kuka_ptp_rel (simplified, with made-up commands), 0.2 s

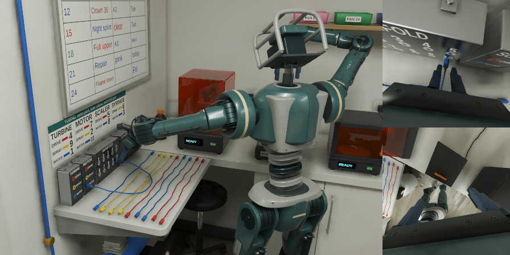R joints -12 133 44 109 139 -96 44, 334 -250 427, 0 0 -100, 0 -100 0, 110. L joints 59 65 -72 85 48 -68 74, 537 502 62, 34 37 -86, 73 -69 0, 22. Torso joints 499. Base. Camera -1064 913 773, 85 -41 -33, -42 -91 2

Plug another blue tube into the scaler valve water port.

R: PTP_REL {A1 -0.22, A2 0.16, A3 0.00, A4 -0.09, A5 -0.03, A6 0.14, A7 -0.03}
L: PTP_REL {A1 1.54, A2 2.39, A3 -1.69, A4 5.04, A5 1.73, A6 2.33, A7 -5.22}
